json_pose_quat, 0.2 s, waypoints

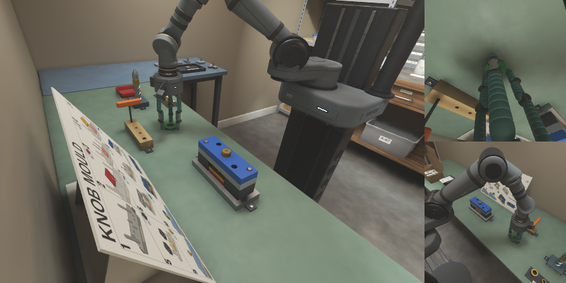R 501 -289 834, 0 0 -100, -100 0 0, 50. Base. Camera 833 408 1266, -52 -66 -55, -81 58 7
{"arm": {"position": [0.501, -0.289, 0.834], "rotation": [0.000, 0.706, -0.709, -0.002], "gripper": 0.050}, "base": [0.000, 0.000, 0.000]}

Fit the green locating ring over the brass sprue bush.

{"arm": {"rotation": [0.000, 0.705, -0.709, -0.002], "gripper": 0.038}}
